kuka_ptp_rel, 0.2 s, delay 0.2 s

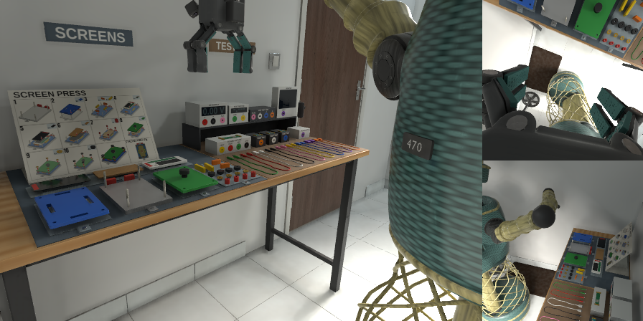R joints 170 55 29 136 -55 -75 106, 464 -276 337, 0 1 -100, -80 -61 0, 112. Torso joints 622. Base. Camera 514 395 349, -14 -95 -29, -99 13 3

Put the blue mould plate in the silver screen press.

PTP_REL {A1 -0.23, A2 -0.20, A3 0.05, A4 -0.03, A5 -0.01, A6 0.23, A7 0.04}
GRIP(112.0)
SET_base({forward 1.9, left 0.0, turn_left -0.15})
